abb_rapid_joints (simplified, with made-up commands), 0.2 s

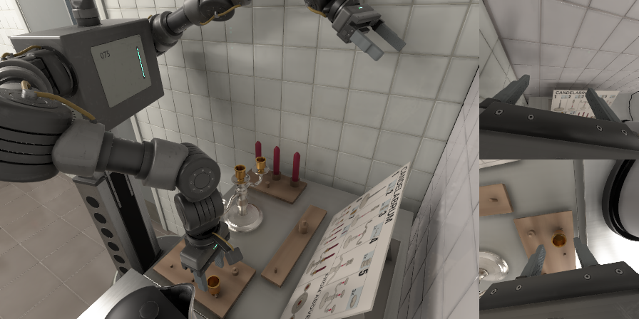R joints 97 41 -125 92 -59 4 -28, 535 -363 958, 0 0 -100, -20 -98 0, 55. L joints 116 -22 131 31 47 2 47, 845 3 1371, 75 -40 -53, -46 -89 2, 110. Torso joints 857. Camera 742 -690 1507, -29 79 -54, 95 31 -5
T_ROB_R: MoveAbsJ [96.9,40.7,-125.3,91.8,-59.1,4.3,-28.0], v10, fine, tool0;
T_ROB_R: g_MoveTo 55.4;
T_ROB_L: MoveAbsJ [115.7,-22.4,131.3,31.0,47.5,1.8,46.9], v10, fine, tool0;
T_ROB_L: g_MoveTo 110.0;
Set_torso [856.7];

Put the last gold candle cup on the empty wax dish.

T_ROB_R: MoveAbsJ [94.7,40.1,-125.3,89.8,-57.7,3.8,-28.1], v80, fine, tool0;
T_ROB_L: MoveAbsJ [115.6,-22.3,131.3,30.6,47.4,2.1,47.0], v10, fine, tool0;
